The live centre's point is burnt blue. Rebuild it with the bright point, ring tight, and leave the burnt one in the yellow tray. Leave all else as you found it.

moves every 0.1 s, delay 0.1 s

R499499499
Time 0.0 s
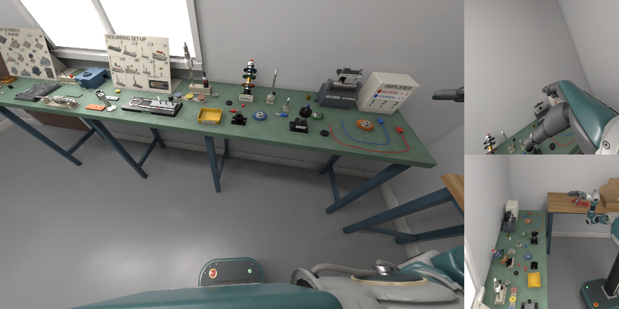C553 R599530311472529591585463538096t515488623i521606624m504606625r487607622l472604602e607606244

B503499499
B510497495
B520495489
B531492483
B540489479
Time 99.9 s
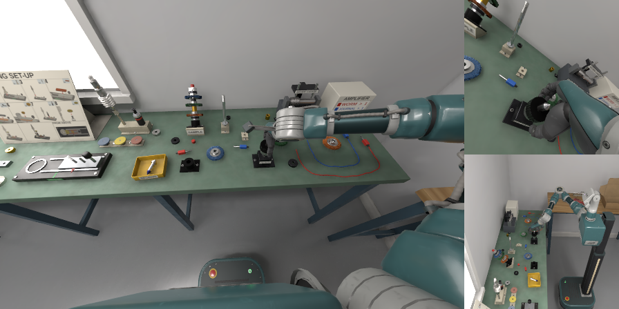C553 R535613346501600499490501599060t515509625i524584625m506584625r490540565l478539559e607537284

R499500499499461502500l501500501
R499500500499466502500
R499499500500468501500
R499499500500468501500e504511498
R499499500500468501500e504521500
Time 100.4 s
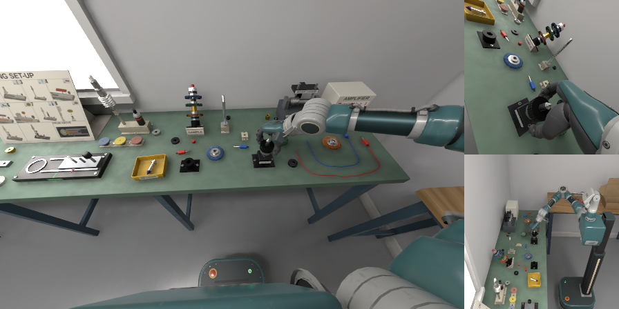C553 R535613346501600500431501573060t515509625i524584625m506584625r490540566l479539560e611539279

R499500499500467501500e501526505
R499500498500465501500
R499499498500460501500
R498499499500455500500
R498499500500450500500
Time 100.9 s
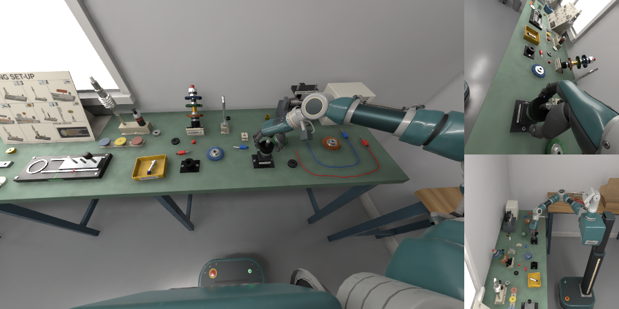C553 R535614346500600500402500518060t515509625i524584625m506584625r490540566l479539560e609549285

R498499500499446500500e470507535
R499499499499444500500
R499498499500443500500e462502535
R500499499500443500500
R500499499499443499500i500499500m500499500e458500531
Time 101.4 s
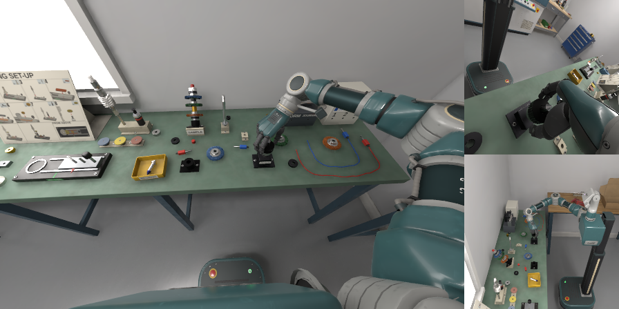C553 R535613346499600501429500430060t515509625i524584625m506584625r490540566l479539560e592551302

R500499500499443499500t500504500i500495500m500495500
R500499500500443499500e464494521
R500499499500443499500t500504500i500495500m500495500
R500498499501444498500t500504500i500495500m500495500e473482512
R500499499500459498500t500504500i500495500m500495500
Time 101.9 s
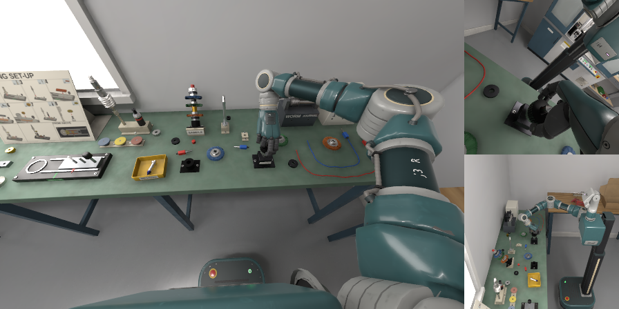C553 R535614345498600499521500402051t515513625i524579625m506579625r490540566l479539560e576548311

R500499500500481498500t500499500i500495500m500495500
R501500499500495499500i500495500m500500499
Rt500510499m500496499l500500499
R499499500501501499500t501526495i499491498m500490497r500500498l500500497
R499500500501516499500t503538490i498486496m500483495r500500497e502501499
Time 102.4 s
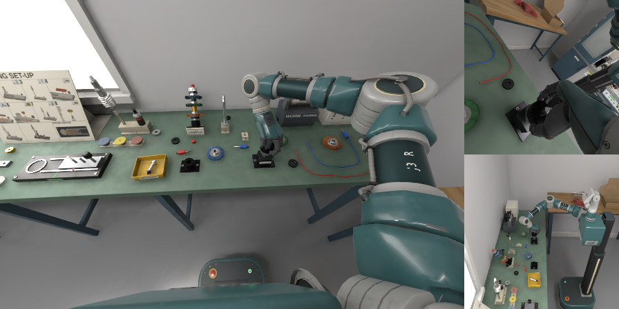C553 R535613346500600499546500411047t515513625i524573626m506575625r490540566l479539559e574546312

R499500499501537500500t503538489i498484495m499482494l501500497
R499500498501551500500t503538489i498481495m499479494r500500497l501501497e519504491
R499500498501556500500r500500497
R499500499501556500500l500500498
R499500500501556500500t504537489r500500497l500500498e536504478
